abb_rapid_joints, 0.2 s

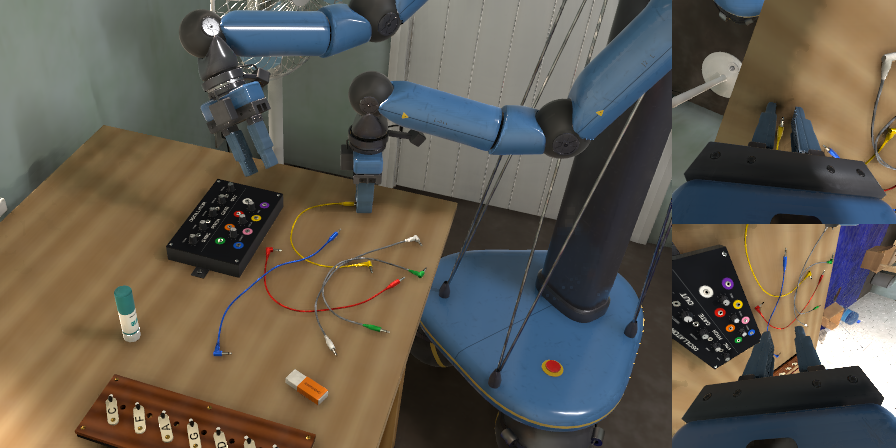R joints 4 46 55 41 -106 -31, 664 -113 152, -9 63 -77, -58 59 56, 32. L joints -39 23 80 0 -103 8, 464 -93 12, 0 0 -100, 51 86 0, 24. Torso joints 578. Camera 1107 792 867, -42 -64 -64, -85 53 3
T_ROB_R: MoveAbsJ [3.7,46.2,55.1,40.7,-106.3,-31.5], vmax, fine, tool0;
T_ROB_R: g_MoveTo 31.5;
T_ROB_L: MoveAbsJ [-38.8,22.9,79.6,0.0,-102.6,7.8], vmax, fine, tool0;
T_ROB_L: g_MoveTo 24.2;
Set_torso [578.4];

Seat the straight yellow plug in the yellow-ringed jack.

T_ROB_R: MoveAbsJ [3.7,46.2,54.9,40.7,-106.2,-31.5], vmax, fine, tool0;
T_ROB_L: MoveAbsJ [-38.7,23.0,79.3,0.1,-102.4,7.8], vmax, fine, tool0;
T_ROB_L: g_MoveTo 0.2;
